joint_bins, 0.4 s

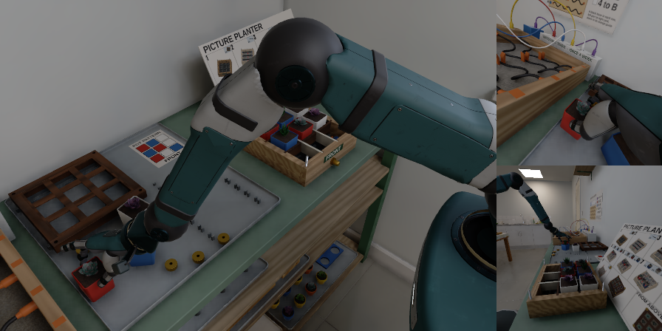R joints -16 58 94 -19 30, 688 213 58, 13 35 -93, 99 -13 9, 70, tips 17 41 122, 26 143 97, 5 109 125. Torso joints 701. Base. Camera 220 476 730, 35 -68 -65, -89 -45 -1

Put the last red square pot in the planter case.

127 127 116 156 83 146 128 128 128 128 128 128 128 128 128 128 128 128 128
